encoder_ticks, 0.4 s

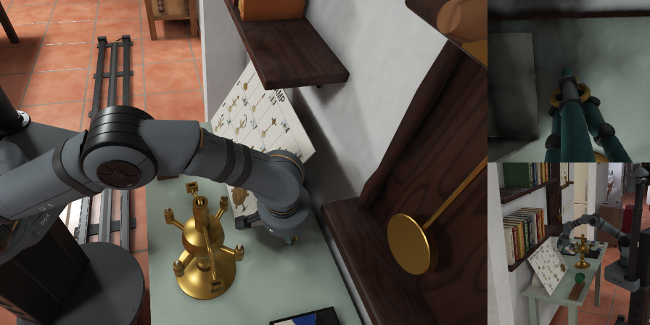R joints 46 -67 54 66 -1 53 -70, 664 130 46, 18 24 -95, 93 -36 9, 21. Torso joints 655. Base. Camera 617 -273 726, -13 65 -75, 97 25 5
2573,1282,2664,2794,2033,2657,1249,21,655,0,0,2048

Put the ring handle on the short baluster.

2568,1280,2613,2815,2001,2696,1279,10,655,0,0,2048
